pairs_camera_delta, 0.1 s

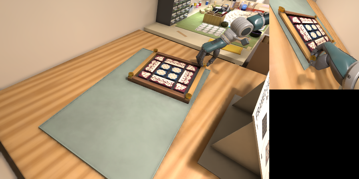R 366 -134 883, -7 75 65, -100 -6 -4, 16, tips 16 33 124, 25 64 125, 6 65 125, -10 41 57, -22 41 51. Base. Camera 522, 3 -75 -66

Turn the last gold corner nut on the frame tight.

position x=+0 y=-1 z=+2 rotation rx=+0.1 ry=+12.3 rz=+10.7 grip=-15 thumb thumb_x=+0 thumb_y=+11 thumb_z=-4 index index_x=-2 index_y=-6 index_z=-2 middle middle_x=+0 middle_y=-6 middle_z=-2 ring ring_x=-1 ring_y=+0 ring_z=+0 little little_x=+1 little_y=-1 little_z=+0 | base forward=+0 left=+0 turn_left=+0.0
